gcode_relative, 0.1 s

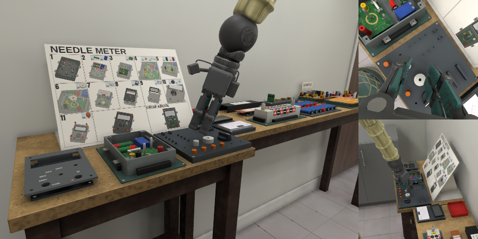R 590 -271 56, 30 12 -95, 36 -93 0, 38. Camera 268 216 219, 61 -75 -26, -77 -64 2

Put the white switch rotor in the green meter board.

G91 G1 X-0.4 Y-3.6 Z-1.7 A0.1 B-0.3 C1.5 S38.3
